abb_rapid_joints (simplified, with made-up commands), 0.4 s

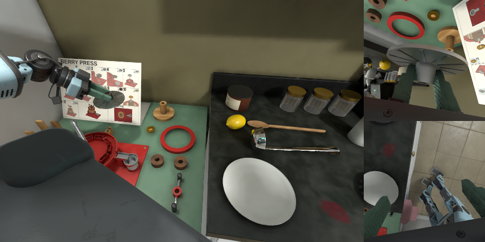R joints 130 57 -75 114 -60 115 -74, 349 -276 1261, 0 0 -100, -64 -76 -1, 110. L joints 76 100 -75 90 -38 51 -71, 420 568 1047, 59 -48 -65, 63 78 0, 29. Torso joints 487. Base. Head 33 43. Camera 123 45 1415, 61 40 -68, 54 -84 0
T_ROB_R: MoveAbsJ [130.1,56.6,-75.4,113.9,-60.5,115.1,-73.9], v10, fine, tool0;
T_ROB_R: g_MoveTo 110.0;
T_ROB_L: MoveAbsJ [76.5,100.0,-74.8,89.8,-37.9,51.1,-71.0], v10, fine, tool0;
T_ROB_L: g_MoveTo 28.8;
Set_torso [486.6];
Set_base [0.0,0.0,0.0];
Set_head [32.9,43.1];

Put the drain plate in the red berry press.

T_ROB_R: MoveAbsJ [130.1,56.7,-75.4,113.9,-60.5,115.1,-74.0], v10, fine, tool0;
T_ROB_L: MoveAbsJ [80.8,105.5,-77.7,82.1,-31.9,70.0,-85.7], v300, fine, tool0;
T_ROB_L: g_MoveTo 0.0;
